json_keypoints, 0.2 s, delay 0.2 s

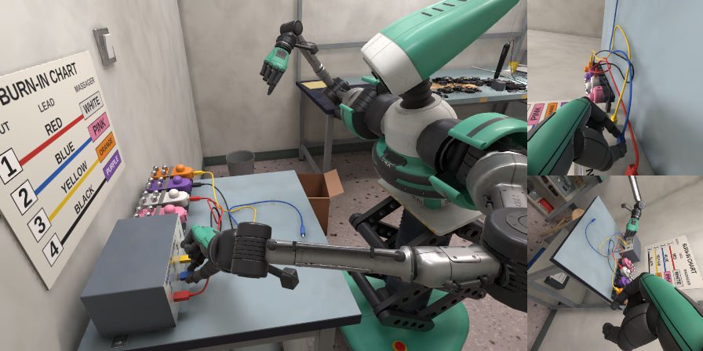R 374 -401 242, 40 -14 -90, 34 94 1, 11, tips 15 28 124, 15 66 126, 7 43 74, -10 40 66, -21 39 59. L 696 182 54, 67 -14 -73, 18 98 -3, 2, tips 17 -35 124, 16 -59 126, 7 -45 63, -10 -42 56, -22 -41 51. Base. Camera 638 606 489, -19 -85 -49, -97 24 -4
{"right": {"points": [326.0, -383.9, 350.9, 369.1, -415.3, 242.3, 379.8, -386.0, 242.5], "thumb": [14.8, 28.1, 124.2], "index": [15.4, 65.8, 125.6], "middle": [6.6, 42.9, 73.7], "ring": [-9.8, 40.2, 65.8], "little": [-21.2, 39.4, 59.5]}, "left": {"points": [614.9, 198.8, 141.5, 697.7, 192.6, 54.2, 693.8, 170.9, 54.8], "thumb": [16.6, -35.0, 124.0], "index": [15.5, -59.3, 126.2], "middle": [6.7, -44.8, 63.4], "ring": [-9.7, -42.4, 56.5], "little": [-22.0, -41.4, 51.4]}, "base": [0.0, 0.0, 0.000]}

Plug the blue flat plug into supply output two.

{"right": {"points": [327.6, -383.7, 350.5, 370.7, -414.8, 241.8, 381.2, -386.1, 242.0], "thumb": [14.9, 28.0, 123.9], "index": [15.3, 65.5, 125.6], "middle": [6.6, 43.0, 73.9], "ring": [-9.9, 40.3, 65.8], "little": [-20.9, 39.4, 59.5]}, "left": {"points": [623.2, 202.7, 139.8, 706.3, 196.1, 52.9, 702.9, 176.4, 53.4], "thumb": [18.2, -62.4, 112.2], "index": [21.6, -29.5, 112.6], "middle": [6.7, -44.8, 63.2], "ring": [-9.8, -42.6, 56.7], "little": [-21.7, -41.4, 52.1]}, "base": [0.1, 0.0, 0.000]}
